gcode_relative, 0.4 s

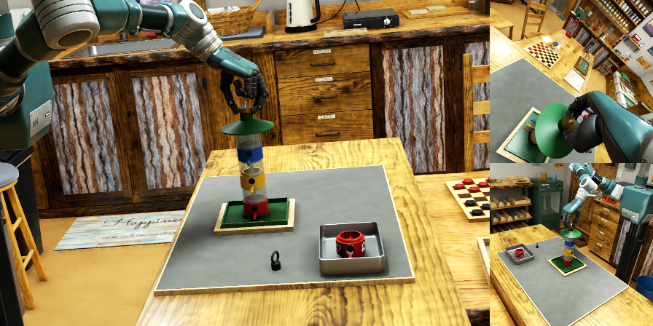R 580 -20 270, -1 0 -100, 100 3 -1, 23, tips 13 28 123, 24 67 125, 6 66 124, -10 40 63, -21 40 56. Base. Camera 791 -1610 644, -13 95 -30, 99 11 -10

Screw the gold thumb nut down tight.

G91 G1 X0.9 Y0.7 Z-1.0 A0.3 B0.2 C-47.4 S7.9
M100 (thumb) 0.9 -0.8 0.5
M100 (index) -0.1 -0.3 -0.3
M100 (middle) -0.6 -1.9 -0.4
M100 (ring) 0.1 0.0 -2.7
M100 (little) -0.4 -0.2 -1.7
